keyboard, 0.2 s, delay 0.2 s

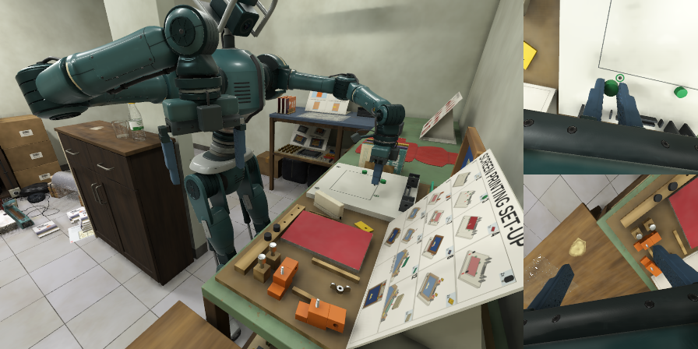R -95 169 396, 1 100 1, 86 -1 51, 110. L 374 348 713, -1 100 0, 57 1 82, 18. Base. Camera 450, 0 42 91, 100 1 0

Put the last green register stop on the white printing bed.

L> d1 f1 w1 x18
